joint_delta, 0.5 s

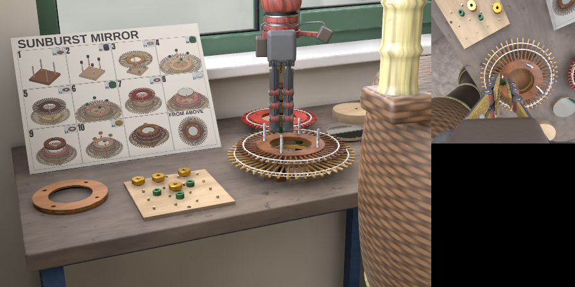R joints -25 10 47 105 0 18 -46, 411 177 120, 0 0 -100, 95 -32 0, 14. Torso joints 320. Camera -647 569 474, 92 -23 -33, -25 -97 -3

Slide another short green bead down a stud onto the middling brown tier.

R502505503497501495497495
